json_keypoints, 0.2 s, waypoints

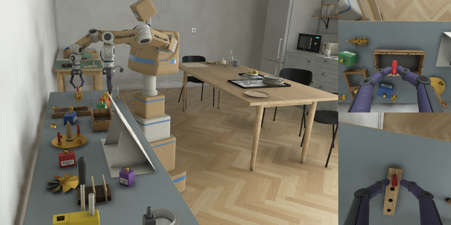R 427 -427 66, 0 0 -100, -98 20 0, 23, tips 0 -19 146, 0 20 146. L 488 329 203, -1 0 -100, 26 97 0, 7, tips 0 11 146, 0 -12 146. Base. Camera 1227 1965 653, -56 -77 -31, -82 58 3
{"right": {"points": [426.9, -426.9, 186.1, 447.7, -430.8, 66.1, 405.9, -422.5, 66.1], "thumb": [0.0, -19.4, 146.2], "index": [0.0, 19.9, 146.3]}, "left": {"points": [488.3, 328.9, 323.1, 491.1, 341.6, 203.1, 484.3, 315.9, 203.2], "thumb": [0.0, 10.9, 145.7], "index": [0.0, -12.3, 146.2]}, "base": [0.0, 0.0, 0.000]}

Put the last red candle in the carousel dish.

{"right": {"points": [427.0, -427.0, 186.1, 444.3, -430.2, 66.1, 409.6, -423.2, 66.1], "thumb": [0.0, -14.5, 146.1], "index": [0.0, 15.9, 146.3]}, "left": {"points": [488.4, 328.8, 323.1, 490.3, 338.4, 203.0, 485.1, 319.1, 203.1], "thumb": [0.0, -4.3, 138.6], "index": [0.0, 13.5, 132.4]}, "base": [-0.1, -0.1, 0.001]}
